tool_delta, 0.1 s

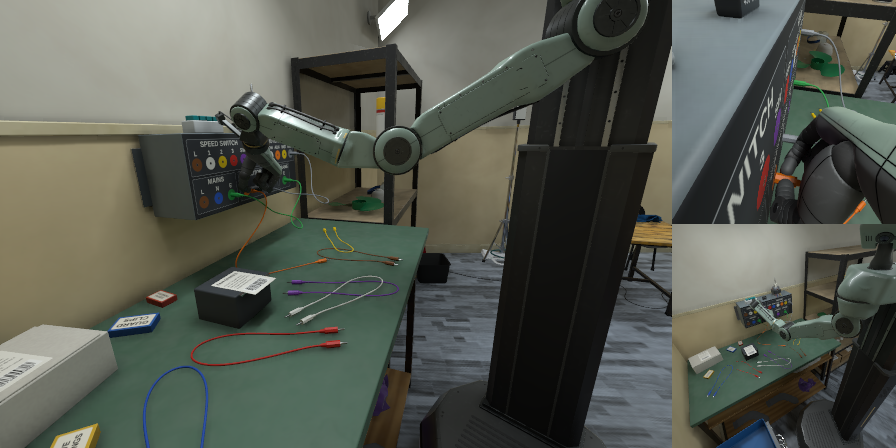R -257 152 872, -48 87 12, 50 16 85, 0, tips 21 43 128, 24 67 131, 9 54 76, -14 52 67. Base. Camera 1173, -1 28 96, 100 3 0

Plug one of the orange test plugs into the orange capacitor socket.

R503500502500500500500t506524486i506476481m500500500r500500500
